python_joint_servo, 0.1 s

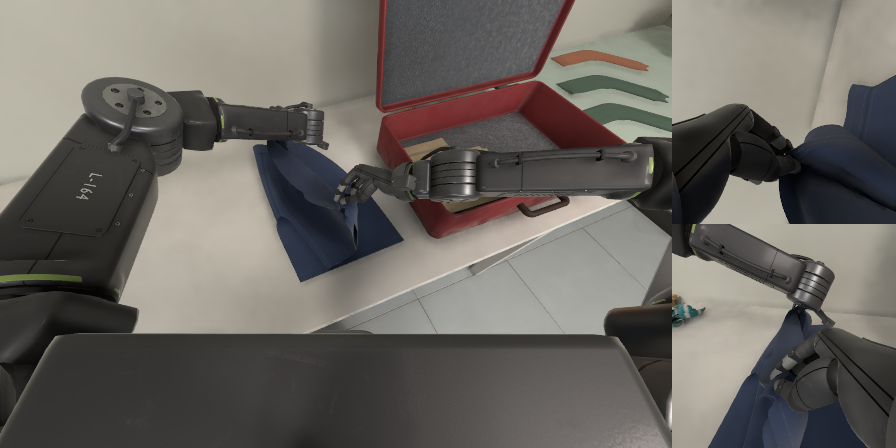R joints 95 54 -112 133 49 -22 94, 392 -14 930, -27 65 -71, 92 40 2, 0, tips 12 40 101, 19 48 105, 5 49 106, -10 38 101, -23 42 92. L joints 91 13 -120 70 37 -81 75, 674 173 862, 14 64 -76, -96 -10 -26, 0, tips 15 -35 105, 18 -47 107, 4 -45 106, -10 -39 103, -24 -40 92. Torso joints 660. Base. Head 0 60. Camera 121 -1 1313, 50 0 -87, 0 -100 0
right.servo_j([1.662, 0.950, -1.958, 2.322, 0.855, -0.386, 1.648])
right.gripper.move(0.000)
right.move_thumb(0.012, 0.040, 0.101)
right.move_index(0.019, 0.048, 0.105)
right.move_middle(0.005, 0.049, 0.106)
right.move_ring(-0.010, 0.038, 0.101)
right.move_little(-0.023, 0.042, 0.092)
left.servo_j([1.583, 0.230, -2.091, 1.228, 0.643, -1.418, 1.301])
left.gripper.move(0.000)
left.move_thumb(0.015, -0.035, 0.105)
left.move_index(0.018, -0.047, 0.107)
left.move_middle(0.004, -0.045, 0.106)
left.move_ring(-0.010, -0.039, 0.103)
left.move_little(-0.024, -0.040, 0.092)
torso.move(0.660)
base.move(0.000, 0.000, 0.000)
head.move(0.002, 1.048)

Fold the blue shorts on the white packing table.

right.servo_j([1.643, 0.898, -1.862, 2.354, 0.833, -0.428, 1.747])
right.move_thumb(0.018, 0.067, 0.082)
right.move_index(0.017, 0.025, 0.093)
right.move_middle(0.004, 0.034, 0.099)
right.move_ring(-0.009, 0.036, 0.099)
left.servo_j([1.652, 0.271, -2.134, 1.293, 0.715, -1.420, 1.310])
left.move_thumb(0.020, -0.076, 0.077)
left.move_index(0.016, -0.021, 0.093)
left.move_middle(0.004, -0.032, 0.099)
left.move_ring(-0.010, -0.039, 0.102)
head.move(0.000, 1.048)
